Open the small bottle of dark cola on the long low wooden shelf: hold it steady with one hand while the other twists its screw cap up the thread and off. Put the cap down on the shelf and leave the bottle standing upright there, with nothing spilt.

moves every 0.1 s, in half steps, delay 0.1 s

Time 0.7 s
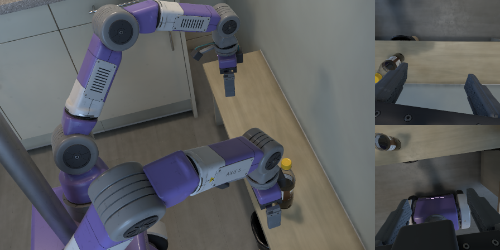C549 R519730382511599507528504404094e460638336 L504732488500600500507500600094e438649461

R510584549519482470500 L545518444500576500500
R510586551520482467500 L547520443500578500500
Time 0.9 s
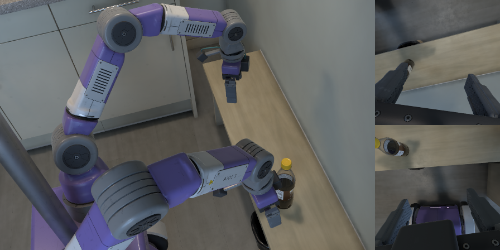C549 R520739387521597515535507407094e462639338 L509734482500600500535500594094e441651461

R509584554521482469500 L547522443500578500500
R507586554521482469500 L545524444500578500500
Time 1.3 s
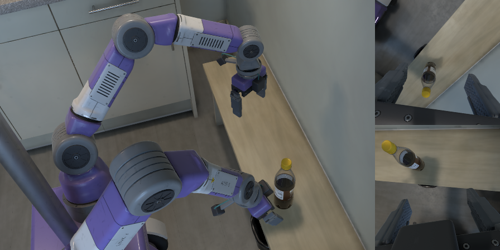C549 R521758399538586534550512414094e466645355 L519739469500600500582500557094e449656459

R512582551520482467500 L545530444500578500500
R514582550520482467500 L543532446499578498500
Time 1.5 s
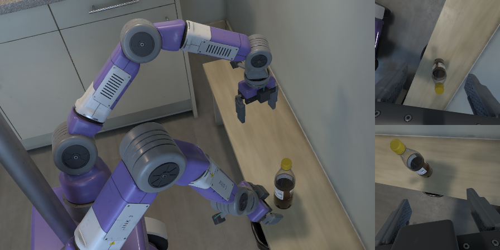C549 R522767405545578543557512419094e467652370 L524742463499600500595500530094e453660458

R514580550520482467500 L541534447499580498500
R514580550520482467500 L543534446500580500500
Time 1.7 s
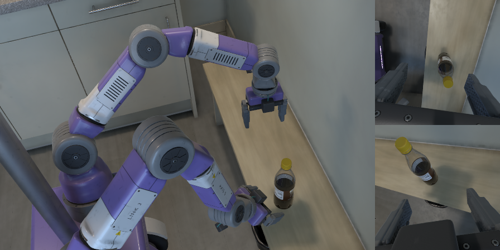C549 R524775410550569552564511424094e471664380 L528746457500600500600500500094e457664457

R513580553520482467500 L541538447500578500500
R514580550521482469500 L538540452500576500500
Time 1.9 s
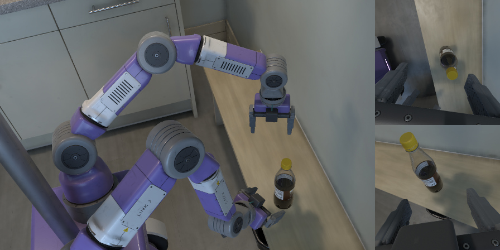C549 R525784416554559560570508429094e474677386 L533750452499600500596501471094e462668455

R513572546519484472500 L534540457500570500500
R514562542516486475500 L530538465499560498500
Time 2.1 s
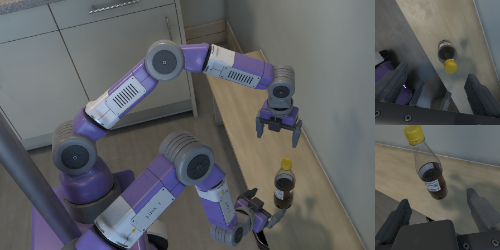C549 R527792421555549568575506434094e478691389 L537754447499600500584501446094e466673453

R514550534513488480500 L520534474499550498500
R512540528510490485500 L514530482500540500500
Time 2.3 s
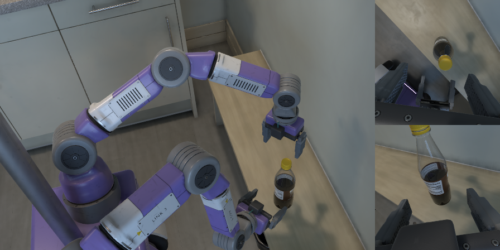C549 R528797425556541572579503438094e479701390 L539758444500600500572500431094e468677452

R510528520507494488500 L509524489500528500500
R506516513506496492500 L505516496500518500500
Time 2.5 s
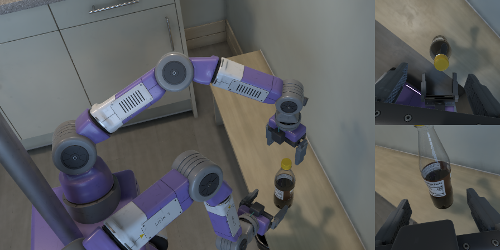C549 R529801427555536575580501440094e480707390 L540761442500600500564500423094e470680451

R504508505 L500508500
L500502500499502498500
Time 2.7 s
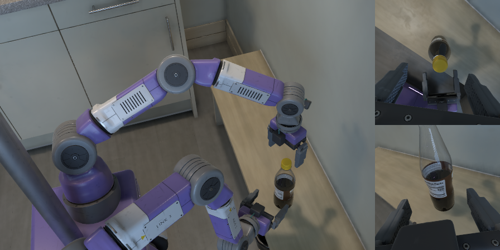C549 R530802428555534576581500441094e480709389 L540762442499600500561501421094e470680451

hold
L500500500500500500500
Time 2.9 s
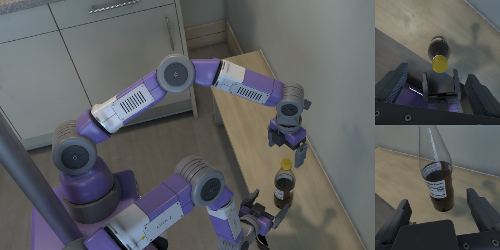C549 R530802428555534576581500441094e480709389 L540762442500600500561500421094e470680452

hold
L500500500500500500493
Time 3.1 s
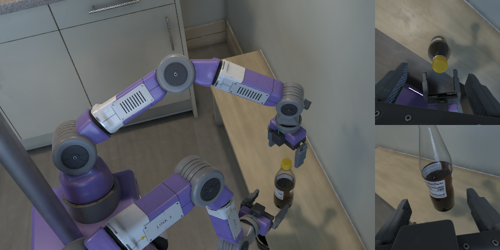C549 R530802428555534576581501441094e480709389 L541762442500600500561500421094e470680451

R506502507499500498500e495508505 L500504500
R517506516e495512505 L503510497500500500479e499504498
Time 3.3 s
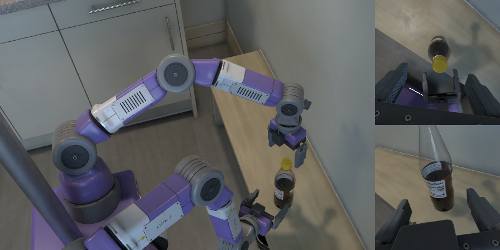C549 R530802428555534576581500441094e480709390 L540762442500600500561500421093e470680451

R529512529e497520503 L505520496e508514498
R538516541 L505528496500500500481
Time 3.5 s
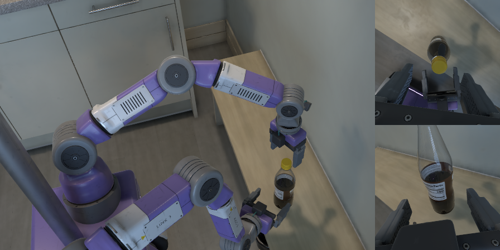C549 R533803431556534576581500441094e479711390 L541764442500600500561500420073e471682451

R538522547 L501536498
R539518551 L502532499500500500491
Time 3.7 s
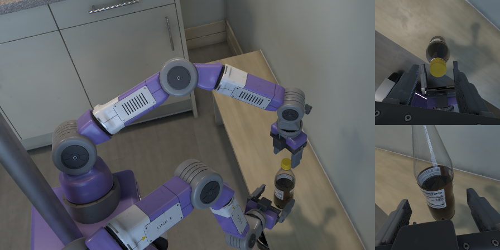C549 R538805437555534576581500441094e479715390 L541768442500600500561500420060e471684451

R534512547 L500528500
R527508538 L501524502500500500497
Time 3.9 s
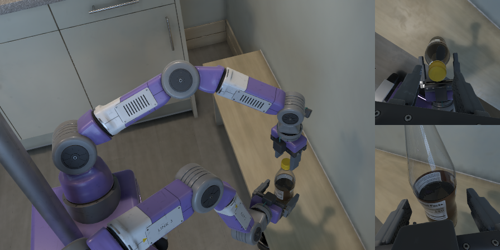C549 R542807442555534576581500441094e479719389 L541771442500600500561500420051e472686451

R520504528 L500518500
R513504517 L500512500
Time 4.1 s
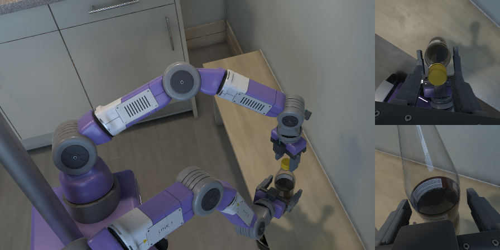C549 R544807445555534576581500441094e479721389 L541773442500600500561500420048e472687451

R508502508
hold
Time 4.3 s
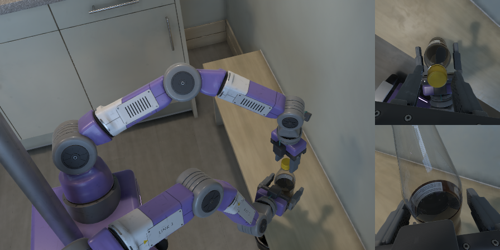C549 R545807446556534576581500441094e479722389 L541774442500600500561500420048e472687451

hold
R500500500500500500460
R500500500500500500460
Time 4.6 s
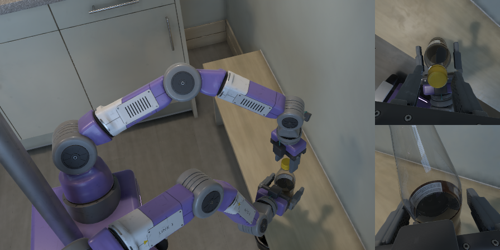C549 R545808446556534576581500441094e479722389 L541774442500600500561500420048e472687451

R500500500500500500460
hold
hold
